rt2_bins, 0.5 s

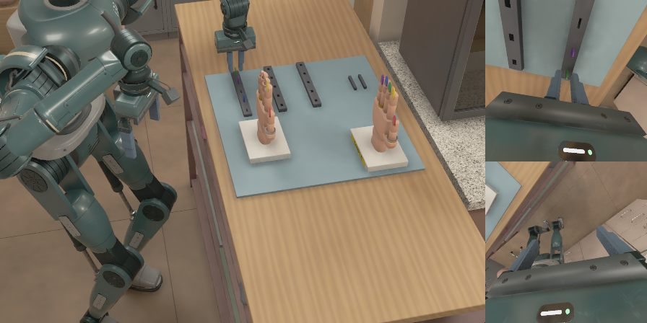R 353 -298 1219, 0 0 -100, 0 -100 0, 110. L 334 335 925, 0 1 -100, -87 -50 -1, 18. Base. Camera 892 -1263 2215, -23 67 -70, 95 32 0

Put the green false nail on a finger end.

0 128 128 128 128 128 128 0 128 128 129 128 128 128 254 128 128 128
